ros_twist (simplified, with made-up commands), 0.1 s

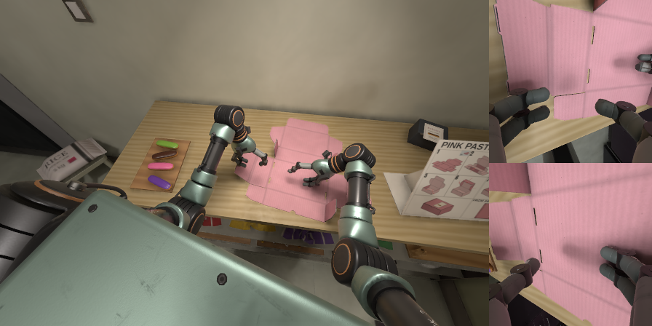R 555 -18 43, -7 59 -80, 11 -79 -60, 73, tips 0 -46 145, 12 44 146, -12 44 146. L 499 166 97, 5 -34 -94, 11 -93 35, 50, tips 0 37 134, 12 -31 135, -12 -31 135. Base. Camera 114 29 696, 52 23 -82, 41 -91 0

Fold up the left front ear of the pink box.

right_twist: {linear: {x: 0.000, y: 0.000, z: 0.000}, angular: {x: 0.00, y: 0.00, z: 0.00}}
right_gripper: {position: 0.087}
right_thumb: {thumb_x: 0.000, thumb_y: 0.000, thumb_z: 0.000}
right_index: {index_x: 0.000, index_y: 0.000, index_z: 0.000}
right_middle: {middle_x: 0.000, middle_y: 0.000, middle_z: 0.000}
left_twist: {linear: {x: -0.070, y: 0.000, z: 0.015}, angular: {x: -0.63, y: -0.08, z: 0.01}}
left_gripper: {position: 0.061}
left_thumb: {thumb_x: 0.000, thumb_y: 0.019, thumb_z: 0.015}
left_index: {index_x: 0.000, index_y: -0.004, index_z: 0.009}
left_middle: {middle_x: 0.000, middle_y: -0.003, middle_z: 0.009}
cmd_vel: {linear: {x: 0.000, y: 0.002}, angular: {z: 0.01}}
